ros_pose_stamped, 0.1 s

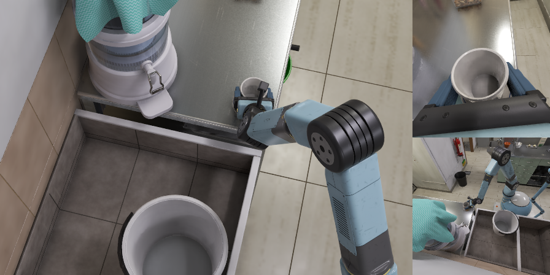R 702 394 71, 80 16 -57, 20 -98 0, 82. Camera -175 348 1649, 41 8 -91, 24 -97 2
pose: {position: {x: 0.7023, y: 0.3941, z: 0.0708}, orientation: {x: -0.882, y: -0.087, z: -0.460, w: 0.046}}
gripper: {position: 0.0816}

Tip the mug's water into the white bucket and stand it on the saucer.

pose: {position: {x: 0.7025, y: 0.3941, z: 0.0694}, orientation: {x: -0.882, y: -0.087, z: -0.461, w: 0.046}}
gripper: {position: 0.0936}
